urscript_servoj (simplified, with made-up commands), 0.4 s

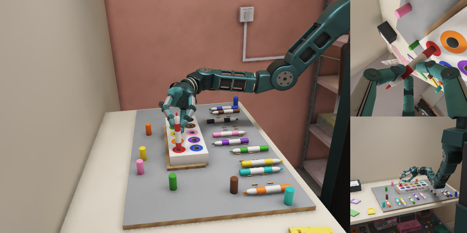R joints 26 33 64 79 -51 155, 677 -57 135, 47 76 -45, -86 29 -41, 20, tips 0 -15 152, 21 12 152, -13 8 153. Torso joints 647. Camera 947 638 498, -32 -85 -41, -93 38 -6
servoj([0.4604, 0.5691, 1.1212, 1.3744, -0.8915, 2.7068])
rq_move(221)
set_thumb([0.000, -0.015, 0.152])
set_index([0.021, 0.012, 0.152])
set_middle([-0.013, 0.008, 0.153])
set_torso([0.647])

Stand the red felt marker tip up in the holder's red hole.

servoj([0.4604, 0.5691, 1.0994, 1.3910, -0.8871, 2.6785])
rq_move(246)
set_thumb([0.000, -0.006, 0.148])
set_middle([0.000, 0.000, 0.146])
